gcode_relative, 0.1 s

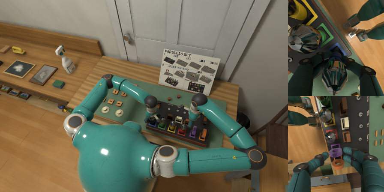R 332 -302 215, 0 0 -100, 99 -12 0, 36, tips 0 -27 145, 12 26 146, -12 26 146. L 314 -62 113, 1 0 -100, -77 64 -1, 23, tips 0 21 145, 12 -18 146, -12 -20 146. Base. Camera -133 -262 1118, 50 27 -82, 36 -93 -8

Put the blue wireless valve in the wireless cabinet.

T1 G91 G1 X0.0 Y0.0 Z0.0 A0.0 B0.0 C0.0 S35.5
T2 G91 G1 X-0.1 Y0.0 Z-1.1 A0.0 B0.0 C0.0 S8.2
